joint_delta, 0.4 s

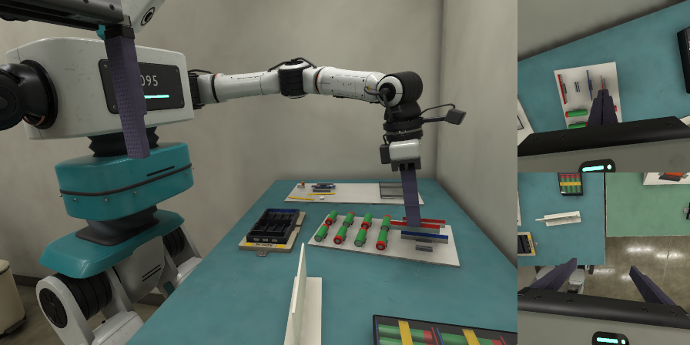R joints -14 131 28 113 -50 83 -145, 372 -309 297, 0 0 -100, 0 -100 0, 128. L joints 91 18 -105 53 -84 74 -145, 636 168 71, 11 0 -99, 0 -100 0, 1. Torso joints 318. Base. Camera 633 -452 329, -47 85 -23, 88 46 -10

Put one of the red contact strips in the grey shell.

R498498501502497499503500 L570651465839475501709499 T502 B500500500
